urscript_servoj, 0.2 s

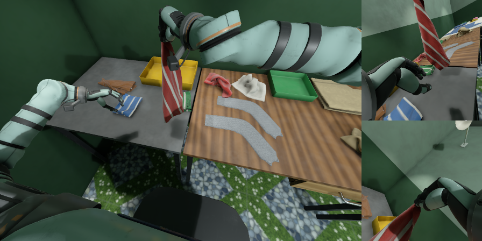R joints 102 34 -70 103 37 -51 94, 498 176 1222, 48 54 -69, 46 52 72, 0, tips 10 34 104, 17 33 102, 2 41 106. L joints 1 64 11 97 137 -76 -14, 418 387 962, 0 -51 -86, -80 52 -31, 22, tips 13 -22 104, 18 -57 105, 4 -57 105. Torso joints 265. Base. Head 14 49. Camera 119 23 1382, 56 16 -81, 25 -97 -2
servoj([1.7864, 0.5852, -1.2291, 1.8033, 0.6416, -0.8966, 1.6373]) # right
rq_move(255) # right
set_thumb([0.010, 0.034, 0.104]) # right
set_index([0.017, 0.033, 0.102]) # right
set_middle([0.002, 0.041, 0.106]) # right
servoj([0.0209, 1.1231, 0.1909, 1.6873, 2.3985, -1.3323, -0.2443]) # left
rq_move(185) # left
set_thumb([0.013, -0.022, 0.104]) # left
set_index([0.018, -0.057, 0.105]) # left
set_middle([0.004, -0.057, 0.105]) # left
set_torso([0.265])
set_base([0.000, 0.000, 0.0000])
set_head([0.2498, 0.8484])

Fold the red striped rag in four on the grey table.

servoj([1.7857, 0.5869, -1.2287, 1.8048, 0.6409, -0.8963, 1.6372]) # right
set_thumb([0.017, 0.067, 0.085]) # right
set_index([0.014, 0.017, 0.091]) # right
set_middle([0.005, 0.026, 0.098]) # right
servoj([0.0208, 1.1233, 0.1908, 1.6890, 2.3973, -1.3312, -0.2432]) # left
rq_move(186) # left
set_thumb([0.012, -0.021, 0.104]) # left
set_index([0.018, -0.056, 0.105]) # left
set_base([-0.003, 0.053, -0.0001])
set_head([0.2478, 0.8480])
